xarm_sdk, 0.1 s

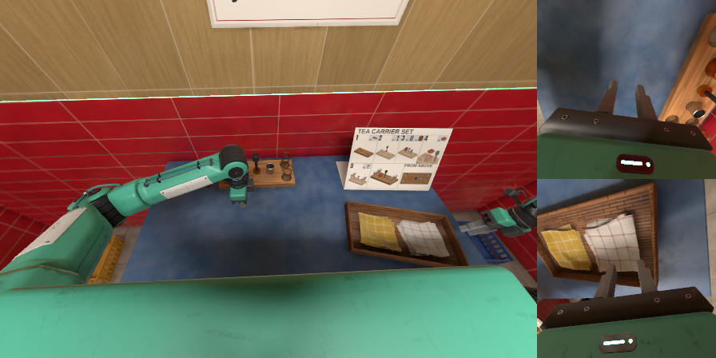R 341 -736 125, 8 35 -93, -20 -91 -36, 34. L 465 73 184, 0 -1 -100, 100 0 0, 30. Base. Camera 128 -6 752, 60 -2 -80, -4 -100 0
right.set_servo_cartesian([340.9, -735.8, 124.7, -159.1, 0.0, -12.3])
right.set_gripper_position(260)
left.set_servo_cartesian([464.7, 73.1, 183.8, 179.9, 0.6, 89.8])
left.set_gripper_position(231)
base.move(0.0, 0.0, 0.0)

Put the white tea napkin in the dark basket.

right.set_servo_cartesian([341.2, -739.1, 151.8, -167.7, 0.1, -12.3])
left.set_servo_cartesian([465.0, 72.4, 183.9, 179.9, 0.6, 89.8])
